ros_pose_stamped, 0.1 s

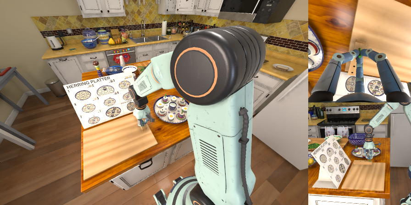R 410 58 76, 0 0 -100, 27 96 0, 4, tips 0 -9 147, 9 6 147, -8 5 148. Base. Camera 45 172 616, 64 -33 -70, -47 -89 0
pose: {position: {x: 0.4098, y: 0.0575, z: 0.0758}, orientation: {x: -0.137, y: -0.991, z: 0.002, w: 0.001}}
gripper: {position: 0.0039}
thumb: {thumb_x: 0.0000, thumb_y: -0.0094, thumb_z: 0.1473}
index: {index_x: 0.0093, index_y: 0.0055, index_z: 0.1474}
middle: {middle_x: -0.0083, middle_y: 0.0048, middle_z: 0.1476}
base: {forward: 0.0000, left: 0.0000, turn_left: 0.000}

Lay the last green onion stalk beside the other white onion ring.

pose: {position: {x: 0.4099, y: 0.0576, z: 0.0755}, orientation: {x: -0.137, y: -0.991, z: 0.002, w: 0.001}}
gripper: {position: 0.0000}
thumb: {thumb_x: 0.0000, thumb_y: -0.0024, thumb_z: 0.1423}
index: {index_x: -0.0007, index_y: -0.0005, index_z: 0.1404}
middle: {middle_x: 0.0027, middle_y: -0.0012, middle_z: 0.1406}
base: {forward: -0.0001, left: 0.0001, turn_left: 0.000}
